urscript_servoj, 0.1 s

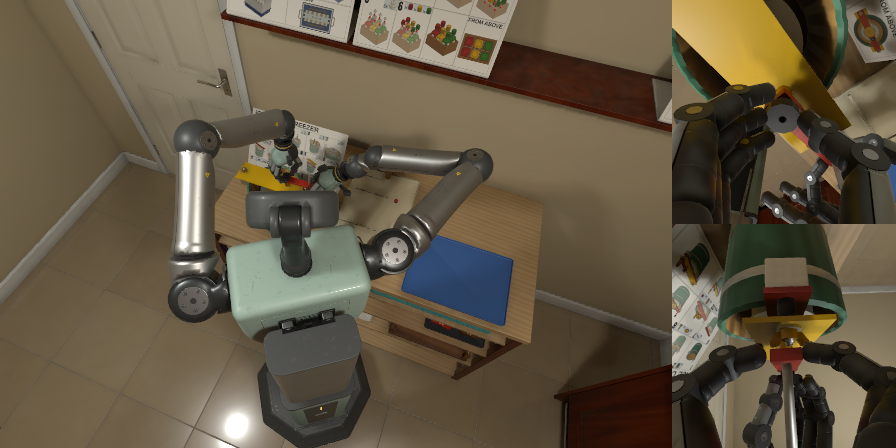R joints 113 63 -122 128 -30 -1 2, 508 -118 252, 34 61 -71, -87 49 0, 26, tips 0 -23 129, 23 102 129, 0 21 130, -23 102 129. L joints 130 -8 -133 83 -46 45 -75, 552 -43 290, 0 2 -100, 21 -98 -2, 24, tips 0 20 145, 23 -16 145, 0 -21 147, -23 -14 146. Torso joints 839. Base. Camera -310 22 1327, 51 -15 -85, -24 -97 3
servoj([1.9705, 1.0930, -2.1326, 2.2386, -0.5264, -0.0163, 0.0407]) # right
rq_move(202) # right
set_thumb([0.000, -0.023, 0.129]) # right
set_index([0.023, 0.102, 0.129]) # right
set_middle([0.000, 0.021, 0.130]) # right
set_ring([-0.023, 0.102, 0.129]) # right
servoj([2.2728, -0.1337, -2.3133, 1.4529, -0.8109, 0.7770, -1.3052]) # left
rq_move(207) # left
set_thumb([0.000, 0.020, 0.145]) # left
set_index([0.023, -0.016, 0.145]) # left
set_middle([0.000, -0.021, 0.147]) # left
set_ring([-0.023, -0.014, 0.146]) # left
set_torso([0.839])
set_base([0.000, 0.000, 0.0000])

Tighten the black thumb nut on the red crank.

servoj([1.9693, 1.0927, -2.1330, 2.2378, -0.5252, -0.0166, 0.0397]) # right
rq_move(204) # right
set_thumb([0.000, -0.022, 0.128]) # right
set_index([0.023, 0.103, 0.130]) # right
set_ring([-0.023, 0.103, 0.130]) # right
servoj([2.2734, -0.1282, -2.3026, 1.4646, -0.8202, 0.7562, -1.8002]) # left
rq_move(238) # left
set_thumb([0.000, 0.016, 0.144]) # left
set_index([0.023, -0.017, 0.146]) # left
set_middle([0.000, -0.015, 0.145]) # left
set_ring([-0.023, -0.015, 0.145]) # left
set_base([0.000, 0.000, -0.0003])
